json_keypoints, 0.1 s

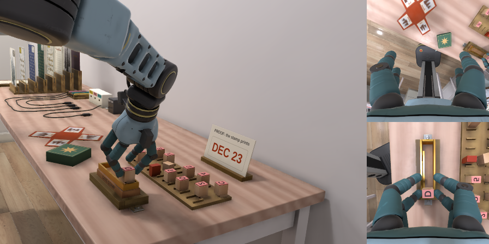R 342 -359 77, 18 40 -90, 91 -41 -1, 20, tips 19 -18 131, 19 18 131, -19 19 131, -19 -19 131. L 451 11 328, 0 0 -100, 0 -100 0, 112, tips 19 66 131, 19 -66 131, -19 -66 131, -19 66 131. Camera -208 -823 348, 83 50 -24, 53 -85 6
{"right": {"points": [320.5, -406.8, 185.3, 323.2, -350.4, 77.5, 359.8, -367.0, 77.3], "thumb": [18.6, -18.3, 130.8], "index": [18.6, 18.0, 131.0], "middle": [-18.6, 18.6, 131.1], "ring": [-18.6, -18.5, 130.8]}, "left": {"points": [451.3, 10.3, 448.1, 451.1, -55.3, 327.9, 451.1, 76.4, 328.2], "thumb": [18.6, 66.1, 131.0], "index": [18.6, -66.1, 131.0], "middle": [-18.6, -66.1, 131.0], "ring": [-18.6, 66.1, 131.0]}}

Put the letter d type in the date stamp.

{"right": {"points": [319.4, -408.1, 178.5, 322.0, -351.8, 70.7, 359.1, -368.6, 70.4], "thumb": [18.6, -18.8, 130.9], "index": [18.6, 18.2, 131.4], "middle": [-18.6, 14.9, 130.2], "ring": [-18.6, -14.7, 129.2]}, "left": {"points": [451.1, 10.5, 448.1, 451.0, -55.3, 328.0, 451.0, 76.4, 328.1]}}
